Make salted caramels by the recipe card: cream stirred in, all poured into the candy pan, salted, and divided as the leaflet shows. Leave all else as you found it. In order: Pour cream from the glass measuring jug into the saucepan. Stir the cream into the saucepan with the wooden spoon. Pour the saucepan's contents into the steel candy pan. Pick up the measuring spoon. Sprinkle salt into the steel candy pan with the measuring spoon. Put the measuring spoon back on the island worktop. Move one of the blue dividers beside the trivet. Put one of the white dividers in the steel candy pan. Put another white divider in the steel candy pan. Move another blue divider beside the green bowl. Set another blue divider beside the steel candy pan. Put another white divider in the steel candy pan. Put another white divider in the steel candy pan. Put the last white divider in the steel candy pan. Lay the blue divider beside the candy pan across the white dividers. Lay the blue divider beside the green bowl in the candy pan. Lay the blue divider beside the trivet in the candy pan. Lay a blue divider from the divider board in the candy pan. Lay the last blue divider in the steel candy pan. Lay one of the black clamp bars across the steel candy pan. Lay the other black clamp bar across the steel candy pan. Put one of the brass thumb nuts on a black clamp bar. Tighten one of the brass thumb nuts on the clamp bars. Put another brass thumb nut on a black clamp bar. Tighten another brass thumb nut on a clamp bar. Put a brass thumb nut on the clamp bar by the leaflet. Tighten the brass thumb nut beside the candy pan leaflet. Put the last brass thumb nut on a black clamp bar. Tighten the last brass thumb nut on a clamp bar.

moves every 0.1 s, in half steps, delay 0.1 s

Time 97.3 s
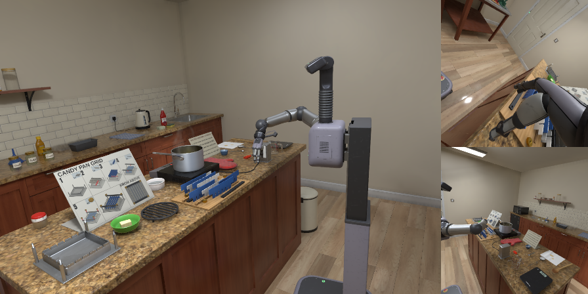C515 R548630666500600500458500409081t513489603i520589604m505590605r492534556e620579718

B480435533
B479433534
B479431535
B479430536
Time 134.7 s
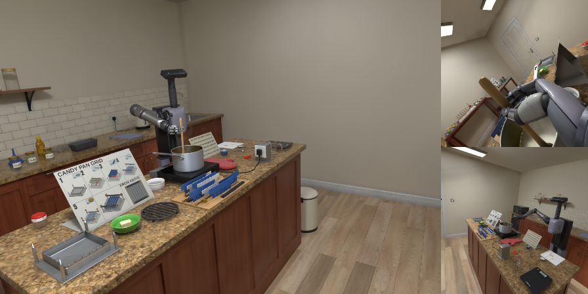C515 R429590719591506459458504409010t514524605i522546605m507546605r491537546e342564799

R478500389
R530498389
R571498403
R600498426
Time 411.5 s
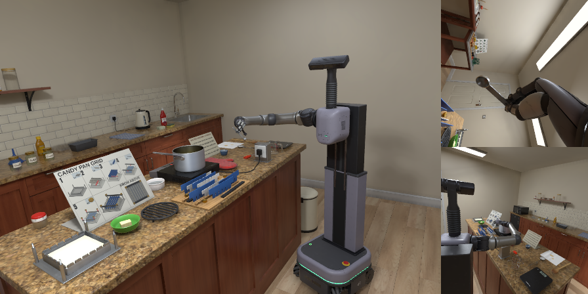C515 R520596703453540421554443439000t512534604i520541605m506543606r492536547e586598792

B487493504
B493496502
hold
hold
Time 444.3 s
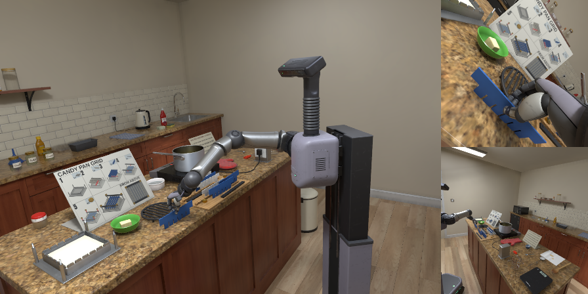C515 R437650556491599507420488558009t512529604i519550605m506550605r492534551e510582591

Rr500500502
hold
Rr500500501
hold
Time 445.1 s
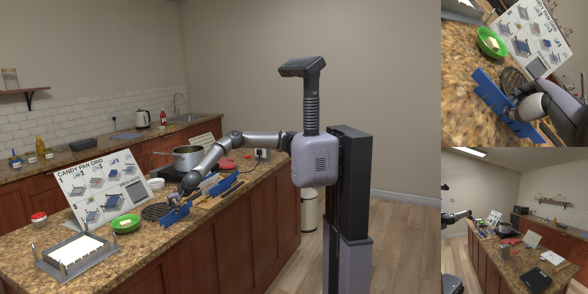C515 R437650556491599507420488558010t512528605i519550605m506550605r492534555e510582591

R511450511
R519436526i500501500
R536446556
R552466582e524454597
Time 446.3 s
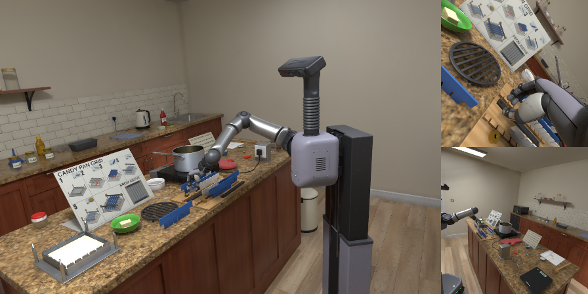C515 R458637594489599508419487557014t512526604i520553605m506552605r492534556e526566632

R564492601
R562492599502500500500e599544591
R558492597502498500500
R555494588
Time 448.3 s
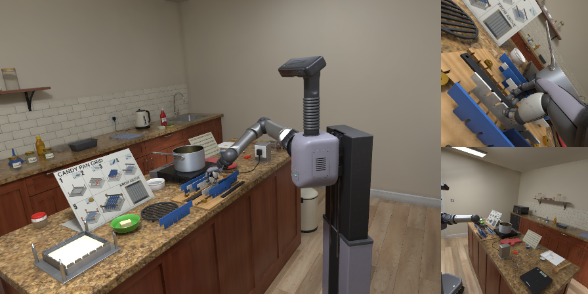C515 R477648626488599508418486555014t512526604i520553605m506552605r492534556e554581658

R500508498
hold
hold
Rt500504500i500496500m500497500
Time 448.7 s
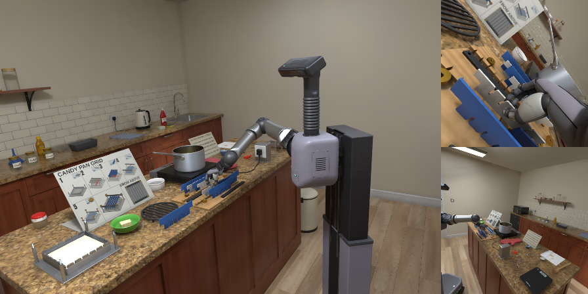C515 R476650626488599508418486555014t512526604i520553605m506552605r492534556e553581658

Rt500505500i500495500m500496500
Rt500505500i500495500m500496500
Rt500505500i500495500m500496500
Rt500505500i500495500m500496500
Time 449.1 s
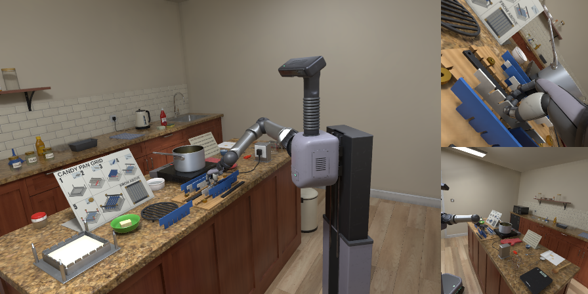C515 R477650626488599508418486555006t512530605i520548605m506549605r492534556e553581658

Rt500505500i500494500m500495500
Rt500500499i499499500m500495500
Rt502513495i498493497m499495497r500500499
Rt503526488i497488494m499491494r500500497
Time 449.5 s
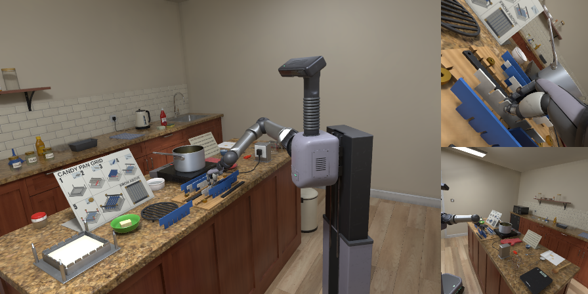C515 R477650626488599508418486555000t512532605i521545606m506545606r492534556e553581658

Rt505534481i496485492m498488491
hold
Rm497485491r500500498
R500496498t505531482i495485493r500500498
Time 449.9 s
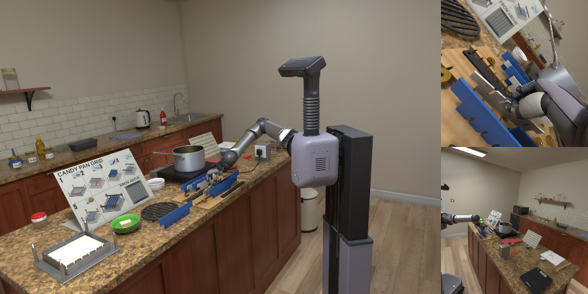C515 R477650626488599508418486555000t512535604i521543605m508545605r492534553e553581658

R500484498r500500498
R500468498
R502446498i496484492r500500498
R502426496
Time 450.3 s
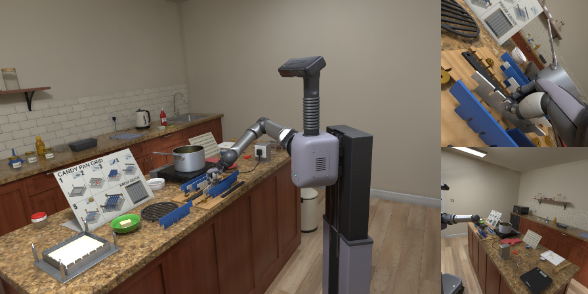C515 R476648626488599508418486555000t511535604i520544605m505545605r492534551e554581658

R500412496
R500406498r500501498
R500402498
R500404498
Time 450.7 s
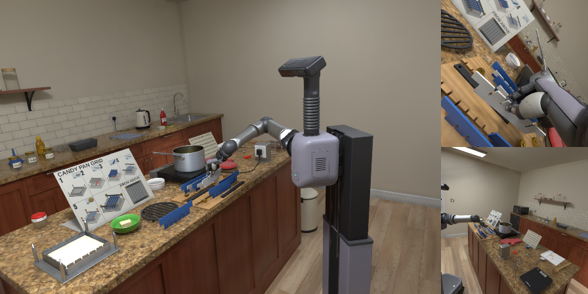C515 R477634626488599508418486555000t511535604i519544605m505545605r492534549e558581659

R500432496500500500500
Rt507531483r500501499
hold
hold
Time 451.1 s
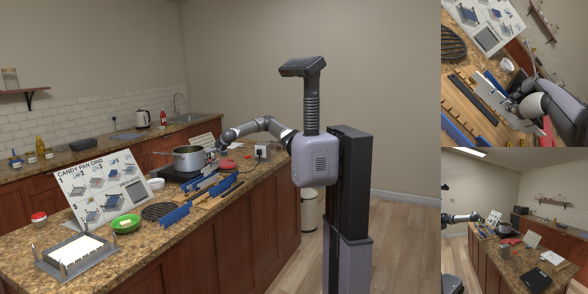C515 R477621626488599508418486555000t511535604i519544605m505545605r492535547e559579659

hold
hold
R502498498
B502500503
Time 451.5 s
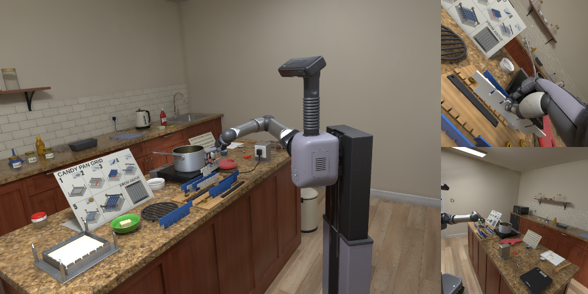C515 R477621626488599508418486555000t512535604i519544605m505545605r492536547e559579659

B508500511
B517499523
B526499536
B535499547
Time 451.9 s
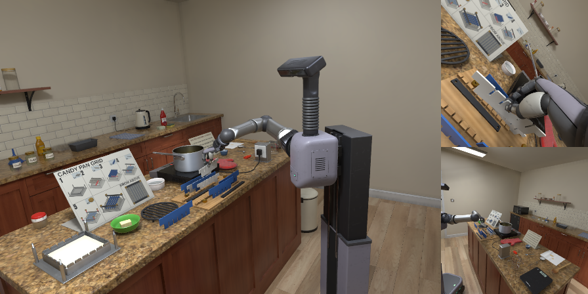C515 R472621622487599507416485553000t512535604i519544605m505545605r492536547e552579658

B542499557
B547499565
B551500571
B554500575
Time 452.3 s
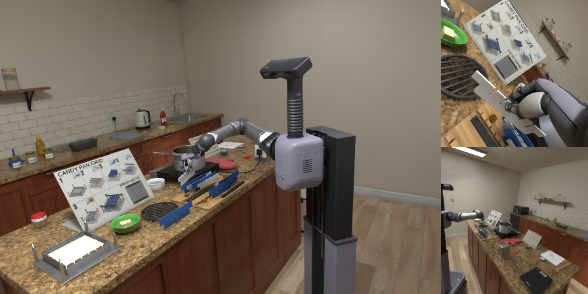C515 R445621598487599505409486538000t512535604i519544605m505545605r492536547e519579647

B556500577
B555500576
B553500573
B550500569
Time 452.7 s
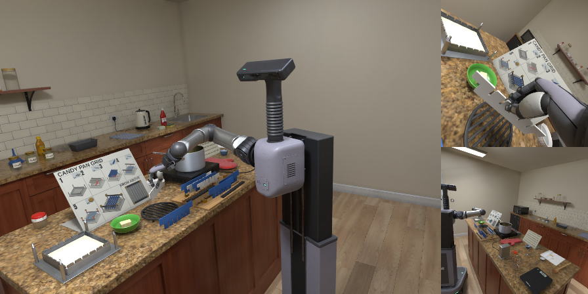C515 R415621558486599502402486516000t512535604i519544605m505545605r492536547e476579623

Rm499484490r500501500 B546500563
B539499554
B532499544
B524499533
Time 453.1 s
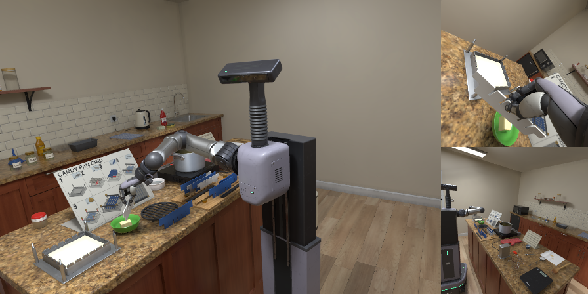C515 R398622520486599500401486497000t512535604i519544605m504545605r492536546e446579596

B515499521
hold
hold
hold
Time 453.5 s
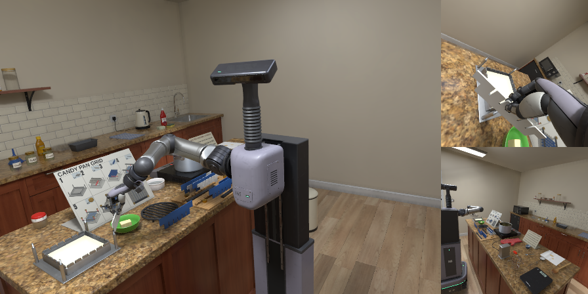C515 R393622506486599499401486490000t512535604i519544606m504545605r492537547e436579585

hold
hold
R465506486500520500500
R432510479500540500500
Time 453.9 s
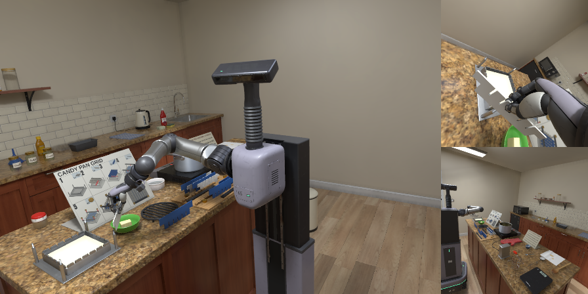C515 R394621507486599498401486491000t511535604i519544606m504545605r492537547e436579585

R409514470500554500500
R403514466500556500500
R401514465500558500500
R403514468500558500500t506530483
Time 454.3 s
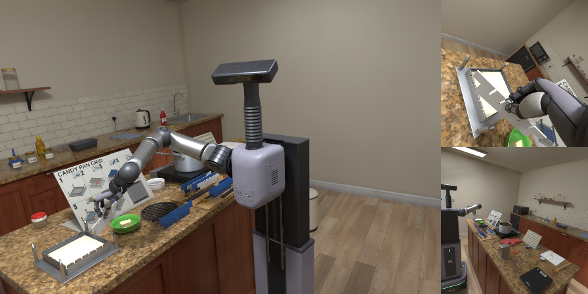C515 R380624503487599503403486518000t512535604i519544606m504545605r492537547e432567568

R409514470500554500500e479514373
R416512473500550502500
R442508480498536502500
R469504489498520502500
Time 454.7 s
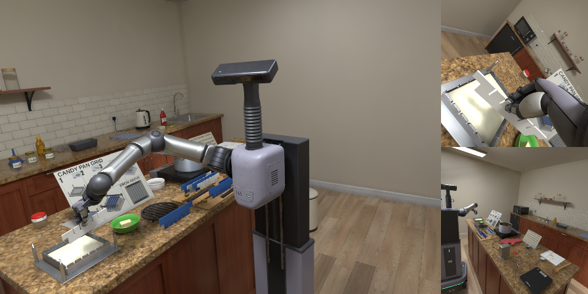C515 R363627497489599507414487550000t511535604i519544605m504545605r492537547e428568545

R490500497
hold
hold
hold
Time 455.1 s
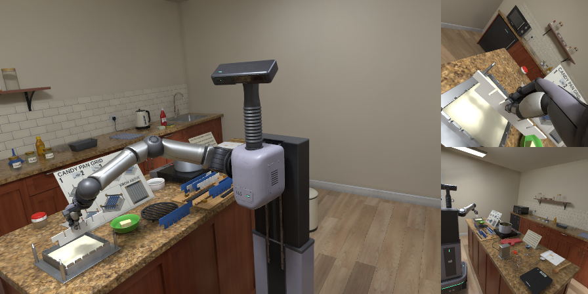C515 R358628496489599507419487558000t511535604i519544605m504545605r492537547e428570539

hold
R509522487500506502500
R514546477498512502500
R514558477
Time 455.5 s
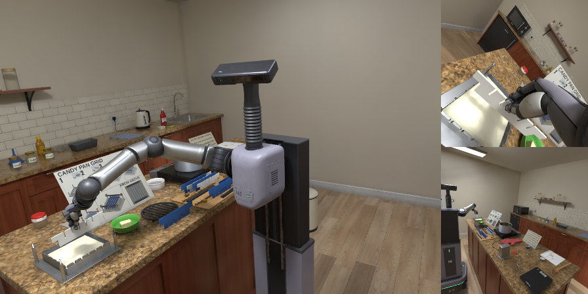C515 R358629495489599507420487558000t511535604i519544605m504545605r492537547e427570538

R507548487498506502500
R504532496
R504518500
R504508500
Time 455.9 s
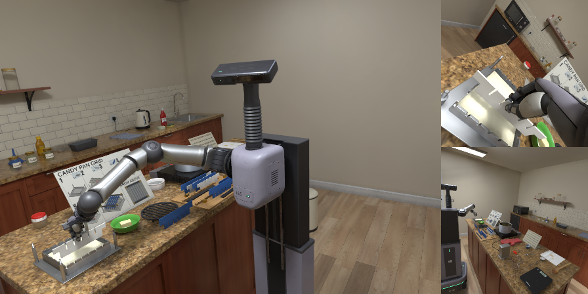C515 R360638492488599507423487562000t511535604i519544605m504545605r492537547e427574533

R504502498
hold
hold
hold
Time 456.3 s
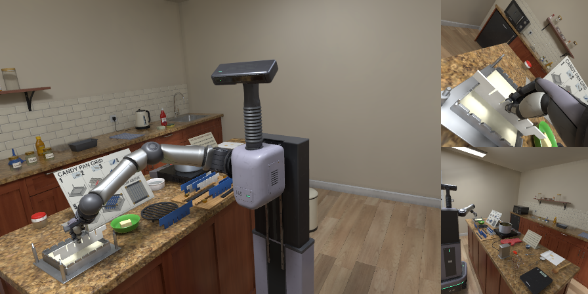C515 R360639492488599506423487562000t511535604i519544605m504545605r492537547e427575533

hold
hold
hold
R504496500
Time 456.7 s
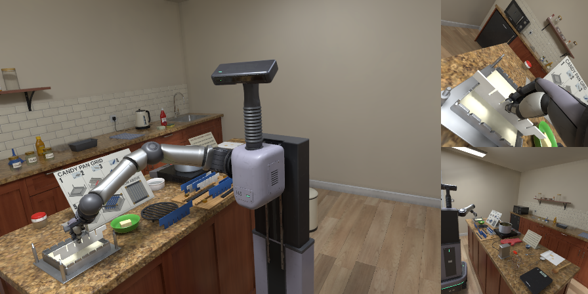C515 R360639492488599506423487562000t511535604i519544605m504545605r492537547e427575533

Rt505530483
hold
hold
hold
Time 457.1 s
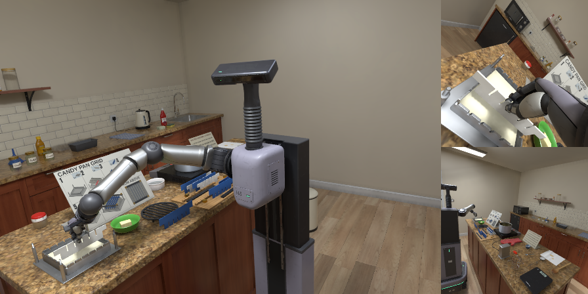C515 R360639492488599506423487562000t511535604i519544605m504545605r492537547e427575533

R502500500
R502502500
R502504500500502498500
R504504500
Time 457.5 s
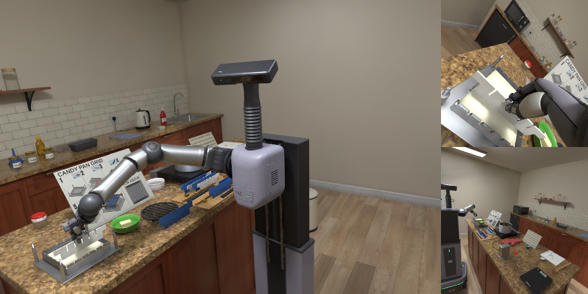C515 R360640492488599506423487562000t511535604i519544605m504545605r492537547e427575533

R504506500
R504506500
R502508500
R502510498
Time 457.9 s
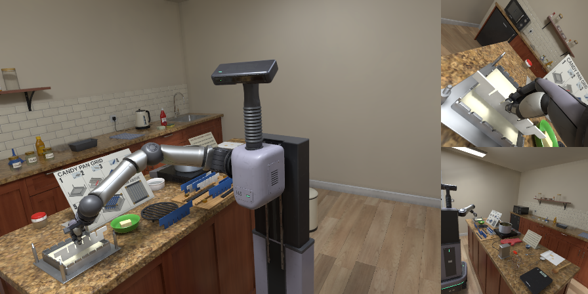C515 R360641492489599507423488563000t511535604i519544605m504545605r492537547e427576532

R502510498
R504510500
R504508500
R504510500
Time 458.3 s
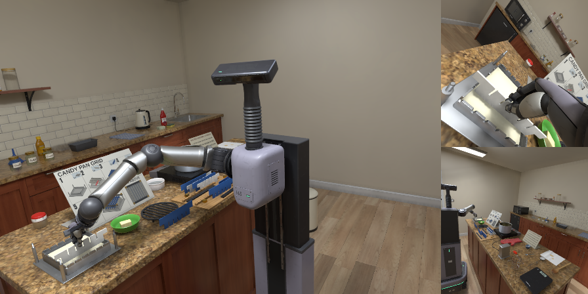C515 R360643492489599507423487563000t511535604i519544605m504545605r492537547e427577532

R502510500
R502510500
R502508500
R504508500e496512502
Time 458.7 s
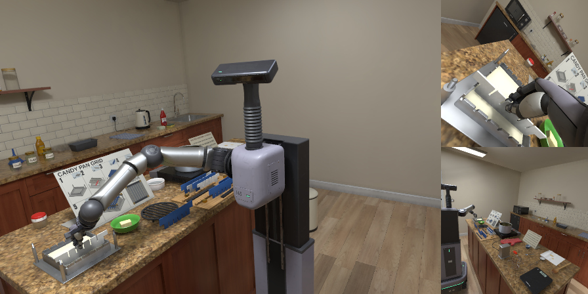C515 R360646492489599507423487563000t511535604i519544605m504545605r492537547e427578531

R504510500
R504510500
R502510500
R502510500
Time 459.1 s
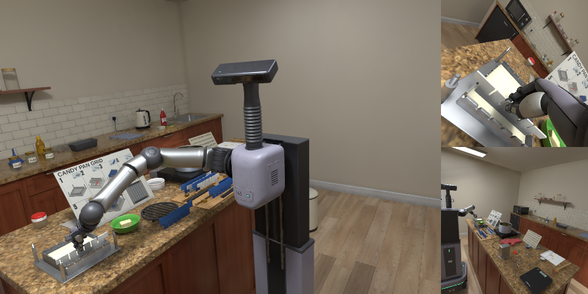C515 R360648492489599507423488563000t511535604i519544605m504545605r492537547e426579531

R502510500
R504508500
hold
hold
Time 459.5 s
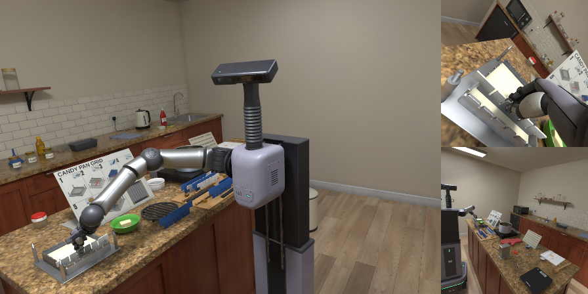C515 R360650492489599507423487563000t511535604i519544605m504545605r492537547e426581531

hold
hold
hold
hold
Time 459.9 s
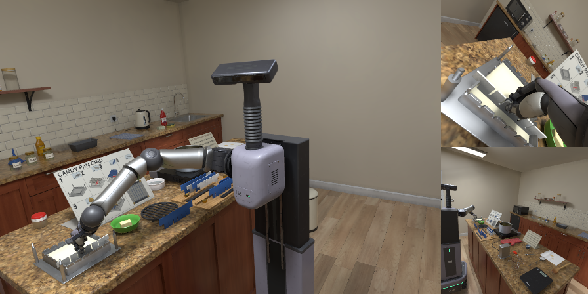C515 R360650492489599507423487563000t511535604i519544605m504545605r492537547e426581531

hold
hold
R502498498
hold
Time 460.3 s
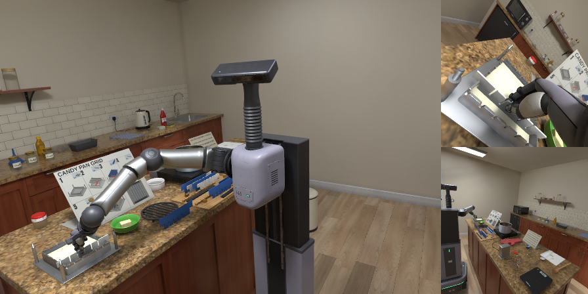C515 R360650492489599507423487563000t511535604i519544605m504545605r492537547e426581531

hold
hold
hold
hold
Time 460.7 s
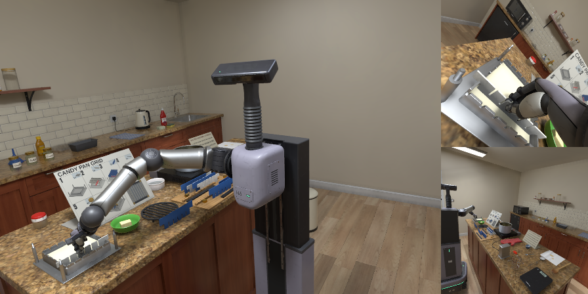C515 R360650492489599507423488563000t511535604i519544605m504545605r492537547e426581531

hold
hold
hold
hold
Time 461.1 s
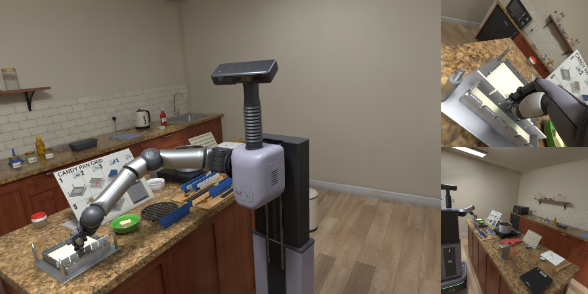C515 R360650492489599507423487563000t511535604i519544605m504545605r492537547e426581531

hold
hold
hold
hold
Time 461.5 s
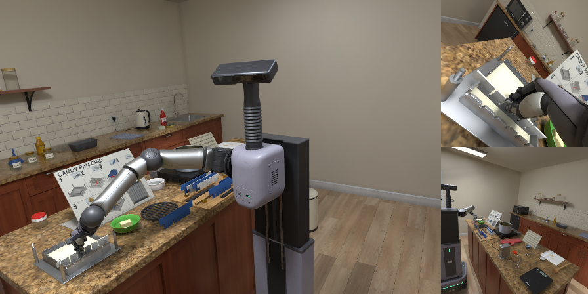C515 R360650492489599507423487563000t511535604i519544605m504545605r492537547e426581531

Rt503520491i498489495m500489494
Rt501505498i500497499m500497499
Rt500499500i500501500m500501500
Rt500498500i500503500m500502500
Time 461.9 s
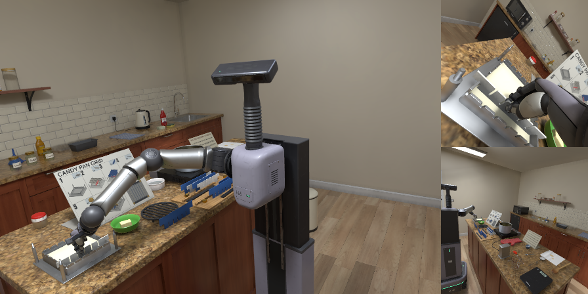C515 R360650492489599507423487563000t511534604i519544606m503545605r492537547e426581531

Rt500497500i500503500m500504500
Ri500503500
Rt500497500i500503500
Rt501498500m501500500r500499504
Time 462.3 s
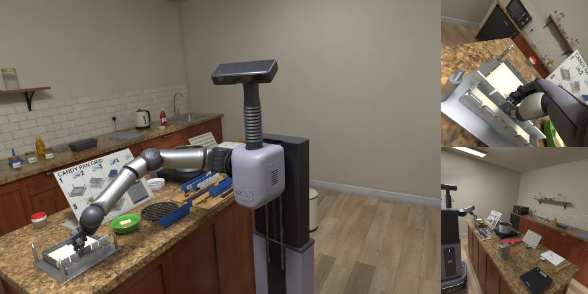C515 R360650492489599507423487563005t511531604i519548606m504549605r492537547e426581531

hold
Rt502500500i501500500r500499504
R502494500t501500500i501500500m501500500r500499504
R502482500r500499504
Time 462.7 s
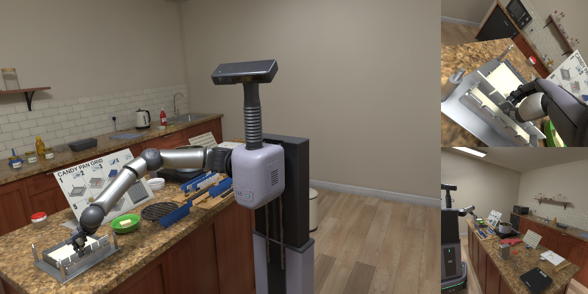C515 R360650492489599507423487563008t512529604i519550606m505549605r492535550e426581531

R504462502500498500500r500499504
R508432505500494500500
R513410511500486500500
R527402527500470500500e505440589
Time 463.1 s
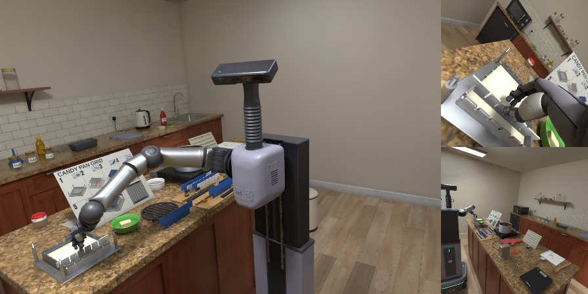C515 R360645492489599506422488562008t512529604i520549606m505549605r492534555e426577533

R540406540500454500500e511444626
R551412550500444500500e517462647
R555414552500440500500
R555416550500438500500
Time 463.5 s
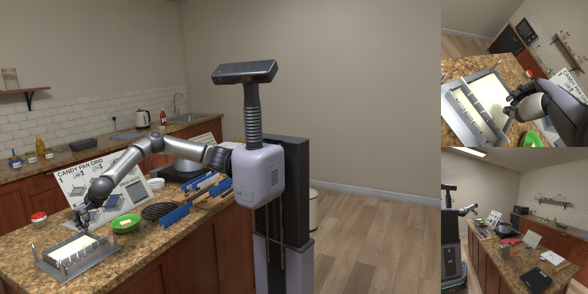C515 R366628499488599503410487541008t512529604i520549606m505549605r492534556e428567552

R550426543500444500500
R533452526500462500500
hold
hold
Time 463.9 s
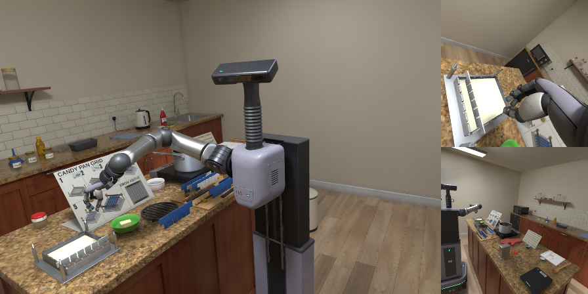C515 R374615507487599499401487509008t512529604i520549606m505549605r492534556e434569575

hold
hold
hold
hold
